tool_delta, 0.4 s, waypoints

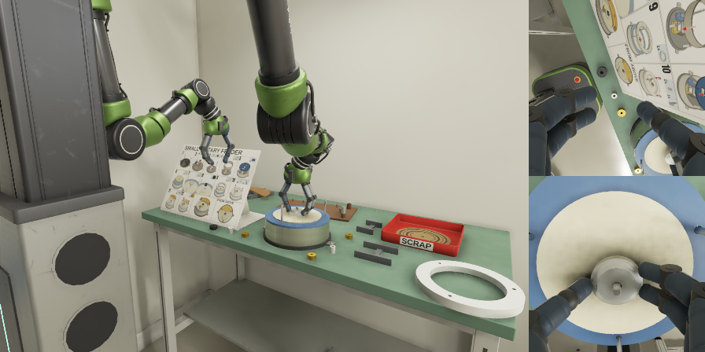R 105 314 985, 2 100 -1, 84 -2 -55, 42, tips 0 -31 145, 12 28 146, -12 28 146. L -164 166 1092, 0 100 0, 86 0 51, 38, tips 0 28 146, 12 -27 147, -12 -27 147. Base. Camera 409, 0 20 98, 100 1 0

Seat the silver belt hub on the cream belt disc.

R500500503500500501485t500507498i500494499m500495499 L498497514500500505499t500499500i500500500m500500500 B500500500
